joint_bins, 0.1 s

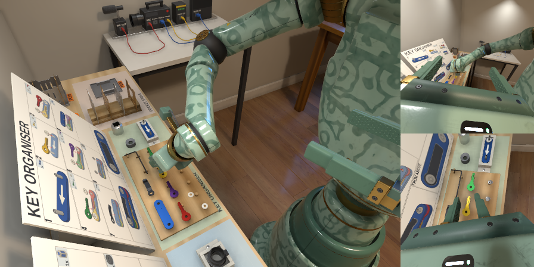R joints 57 39 -78 100 78 -136 -3, 476 -311 54, 23 -60 -77, -93 -36 0, 33. L joints 23 28 -20 143 -121 65 -42, 342 18 354, 22 -97 -7, -97 -21 -12, 110. Torso joints 366. Base. Camera 613 134 577, -37 -63 -69, -87 50 1

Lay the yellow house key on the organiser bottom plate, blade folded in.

128 123 127 124 130 125 135 77 128 128 128 128 128 128 128 255 128 128 128 128
